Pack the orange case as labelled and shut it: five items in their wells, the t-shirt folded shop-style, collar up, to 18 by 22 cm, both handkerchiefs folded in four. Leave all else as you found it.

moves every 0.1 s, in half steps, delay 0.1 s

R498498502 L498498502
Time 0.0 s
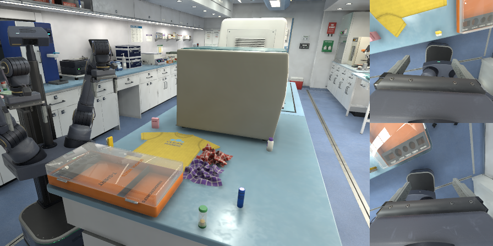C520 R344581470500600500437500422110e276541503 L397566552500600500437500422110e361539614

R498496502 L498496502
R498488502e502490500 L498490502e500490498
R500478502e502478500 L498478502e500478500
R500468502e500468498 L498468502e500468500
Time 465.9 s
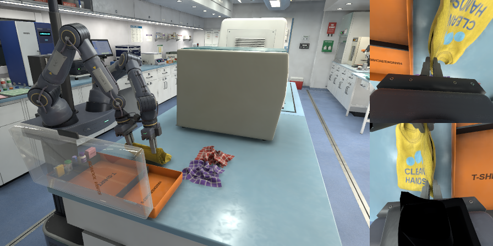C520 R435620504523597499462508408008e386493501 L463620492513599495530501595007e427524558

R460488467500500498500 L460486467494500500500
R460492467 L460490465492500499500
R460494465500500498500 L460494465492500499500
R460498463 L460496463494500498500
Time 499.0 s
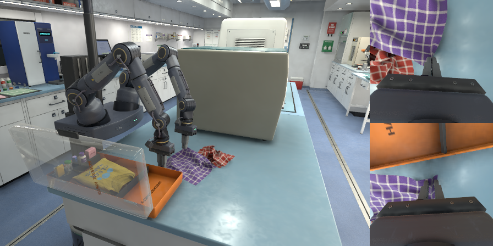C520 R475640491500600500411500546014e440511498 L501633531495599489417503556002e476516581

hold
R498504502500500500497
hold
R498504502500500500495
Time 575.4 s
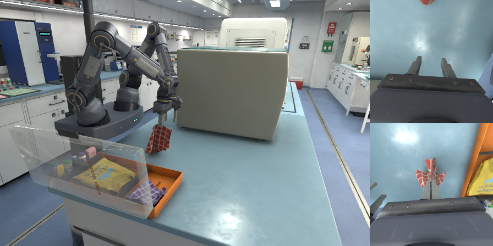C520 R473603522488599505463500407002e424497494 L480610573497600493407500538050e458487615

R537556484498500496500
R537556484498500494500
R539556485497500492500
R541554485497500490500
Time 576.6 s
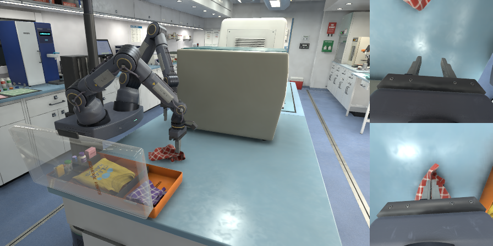C520 R493630514500600500463500407002e442515495 L480610573497600493407500538050e458487615

hold
R498496500500500498538
R498496500500502498500
hold
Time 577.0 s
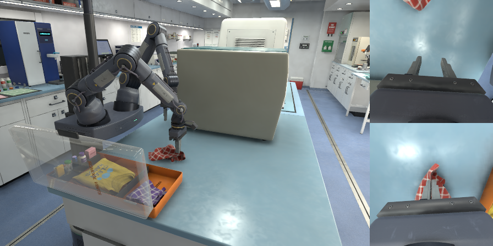C520 R493630514501600500462500407002e441515495 L480610573497600493407500538050e458487615

R500498500
Re501506492
R498496500
R496484500
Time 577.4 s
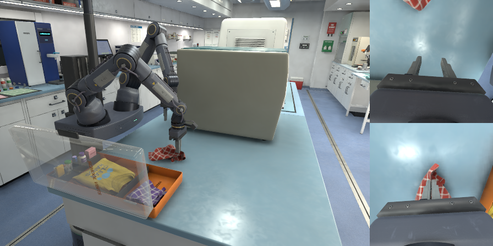C520 R494630514501600500462500408005e441515495 L480610573497600493407500538050e458487615

R496468502
R494452504
R490448503
R492464503
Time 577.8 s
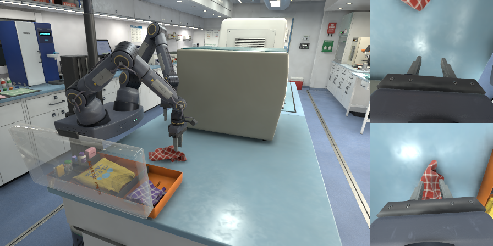C520 R493623514501600500462500408040e437510494 L480610573497600493407500538050e458487615

hold
hold
hold
R492494495500508500500
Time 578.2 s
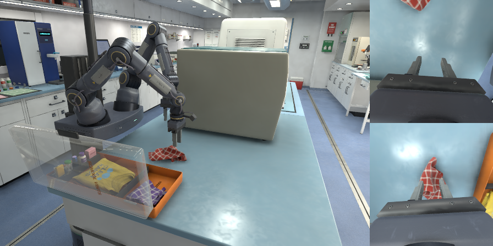C520 R492620514501600500462500408040e436509495 L480610573497600493407500538050e458487615

R482490493500516500500
R475486490500524500500
R469484488500530500497
R467482488500532502500
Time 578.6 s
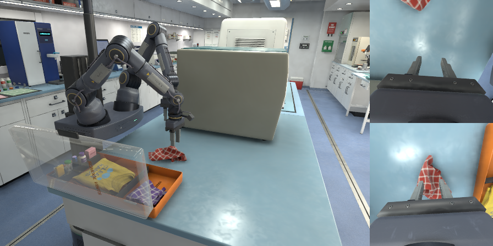C520 R488618512501600500449500414040e433504495 L480610573497600493407500538050e458487615

R467484490500532502500
R468486492500532500500
R468488492500532500500
R468490496500532502500
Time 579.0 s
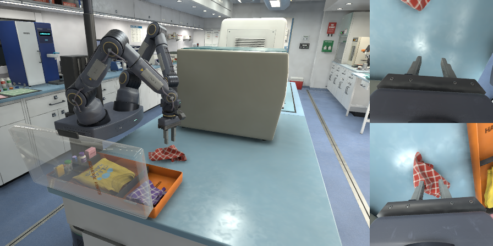C520 R482615510500600500430500429037e428499496 L480610573497600493407500538050e458487615

R470494498500532500500
R470496502500532500500
R470496504500532500500
R472498504500532500497
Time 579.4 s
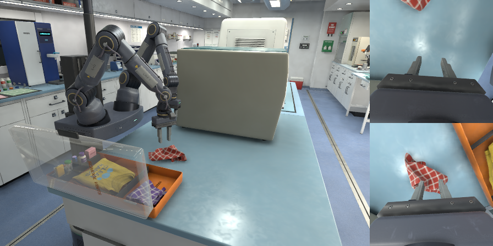C520 R475614510500600500415500448037e424495498 L480610573497600493407500538050e458487615

R472500504500532500500
R470500506500532502500e492492505
R470500506500532500500
R472502506500532500500
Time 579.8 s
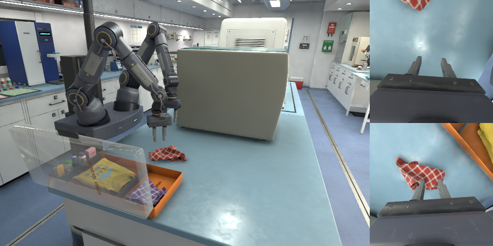C520 R469614511500600500404500470034e422493500 L480610573497600493407500538050e458487615

R471502508500532500500
R471504508500532500500
R471504508500530500500
R473504508500528500500
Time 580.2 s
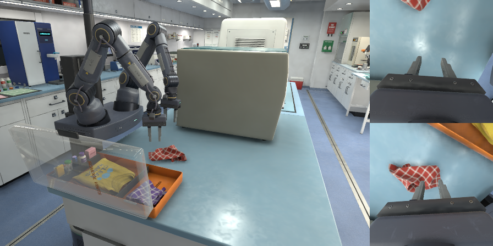C520 R463615512500600500400500495034e421491503 L480610573497600493407500538050e458487615

R477506509500524500500
R482504507500518500500
R488502503500512500500
R492500503500506500500
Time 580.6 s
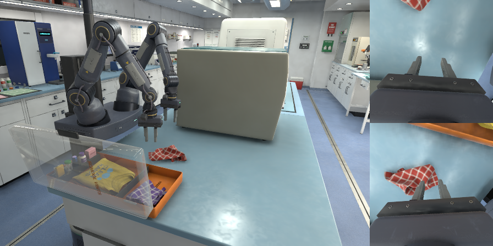C520 R459616514500600500401500511034e420489506 L480610573497600493407500538050e458487615

R496500502
hold
hold
R498500502500508500500
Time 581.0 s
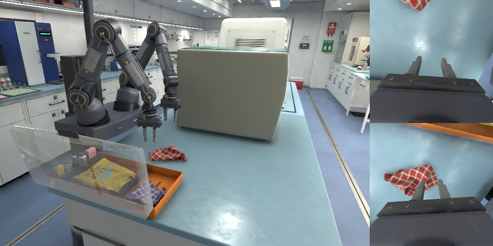C520 R459616514500600500401500513034e420489506 L480610573497600493407500538050e458487615

R498500506500516500500
R497500510500524500500
R497500512500530500500
R497502512500532500500
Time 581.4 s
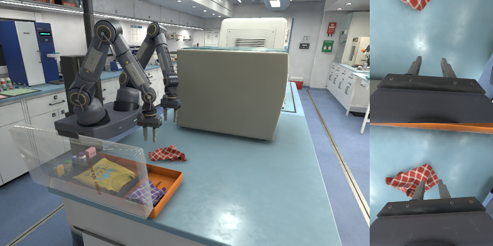C520 R458616516500600500404500530034e421489509 L480610573497600493407500538050e458487615

R497502512500532500500
R495504510500532500500
R495504510500532500497
R495506510500532500500
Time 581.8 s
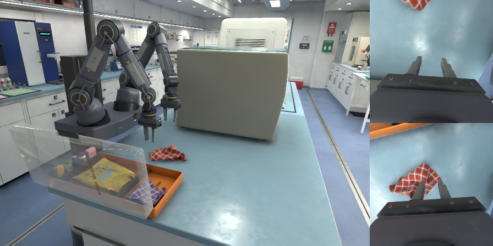C520 R458617518500600500415500552034e422489513 L480610573497600493407500538050e458487615

R497508510500532500500
R495508510498532500500
R495510510498532500500
R497510512500532500500e511506511
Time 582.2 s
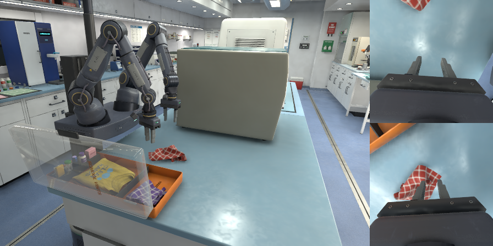C520 R458619520500600499430500571031e424490519 L480610573497600493407500538050e458487615

R497512510500532500500e511508509
R497514508500530500500e513508517
R495516510500532500500
R495516510500532498500
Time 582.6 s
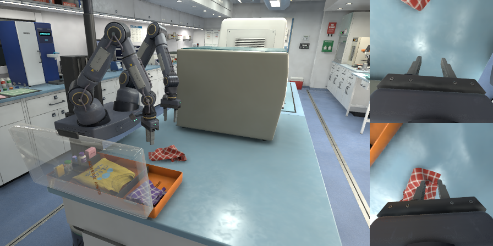C520 R457623522499600500452500588031e427492522 L480610573497600493407500538050e458487615

R495518510500532498500e518512531
R495522510500532500500e522516535
R495528508500532500500e524522534
R497542508500526500500e534534526
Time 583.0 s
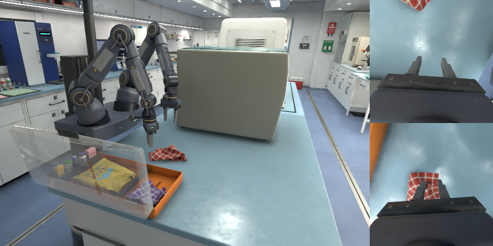C520 R457628524500600500472500596031e432495529 L480610573497600493407500538050e458487615

R498554506500516500500e543542515
R498550504500510500500
R496536502500506500500
R496518502500504498500
